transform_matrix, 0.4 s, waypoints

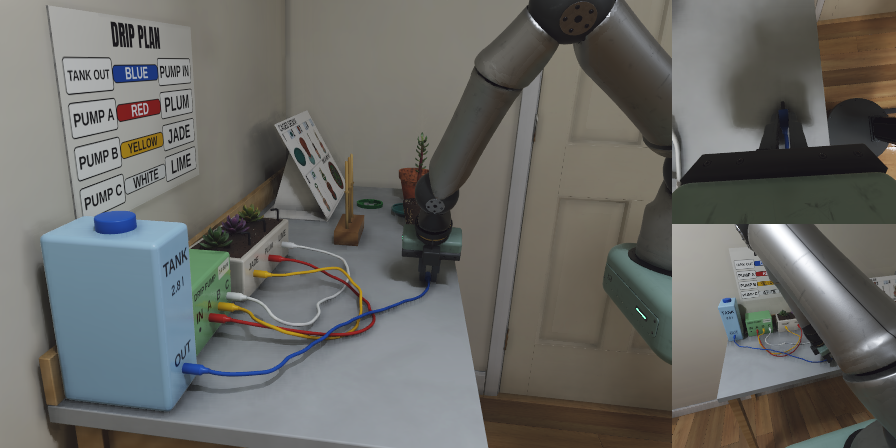R 453 -119 15, -1 -45 -89, -100 1 0, 12. Base. Camera 498 887 435, 14 -94 -30, -99 -15 2
matrix: -0.009 -1.000 -0.006 0.453 -0.892 0.010 -0.452 -0.119 0.452 0.001 -0.892 0.015; gripper: 0.012
base: 0.000 0.000 0.000

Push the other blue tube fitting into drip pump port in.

matrix: -0.008 -1.000 -0.005 0.462 -0.892 0.010 -0.452 -0.107 0.452 0.001 -0.892 0.039; gripper: 0.000
